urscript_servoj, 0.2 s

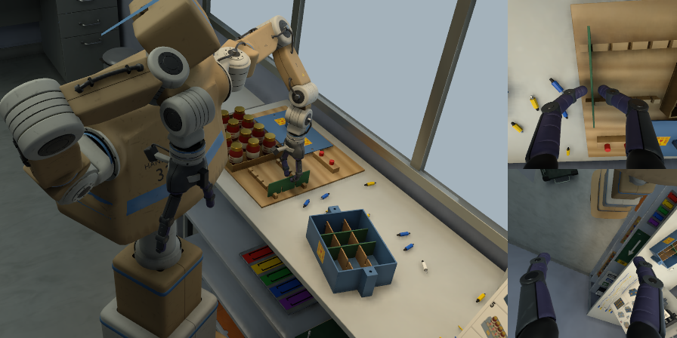R joints 153 31 -105 118 -83 56 83, 266 -221 510, 0 0 -100, 0 100 0, 126, tips 0 -74 146, 0 74 147. L joints 78 101 -129 108 -40 -12 65, 111 553 72, -1 0 -100, -90 44 0, 16, tips 0 17 146, 0 -15 147. Torso joints 650. Base. Camera 741 -852 1222, -39 71 -59, 85 53 7
servoj([2.6692, 0.5420, -1.8266, 2.0550, -1.4542, 0.9752, 1.4480]) # right
rq_move(0) # right
set_thumb([0.000, -0.074, 0.146]) # right
set_index([0.000, 0.074, 0.147]) # right
servoj([1.3613, 1.7599, -2.2562, 1.8833, -0.6977, -0.2041, 1.1283]) # left
rq_move(223) # left
set_thumb([0.000, 0.017, 0.146]) # left
set_index([0.000, -0.015, 0.147]) # left
set_torso([0.650])
set_base([0.000, 0.000, 0.0000])

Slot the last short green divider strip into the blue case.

servoj([2.6687, 0.5448, -1.8249, 2.0600, -1.4528, 0.9746, 1.4519]) # right
servoj([1.3107, 1.7317, -2.2609, 1.8702, -0.6352, -0.2031, 1.1354]) # left
